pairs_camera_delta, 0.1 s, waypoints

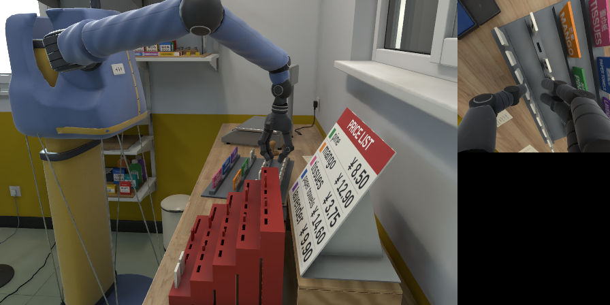R 179 15 1477, -6 94 34, -78 -25 57, 26, tips 0 -25 176, 15 23 178, -15 23 178. Base. Camera 586, -1 -95 -30

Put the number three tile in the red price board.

position x=+28 y=-15 z=+63 rotation rx=-0.2 ry=-12.7 rz=-4.3 grip=+1 thumb thumb_x=+0 thumb_y=+0 thumb_z=+0 index index_x=+0 index_y=+1 index_z=+0 middle middle_x=+0 middle_y=+0 middle_z=+0 | base forward=+0 left=+1 turn_left=+0.0
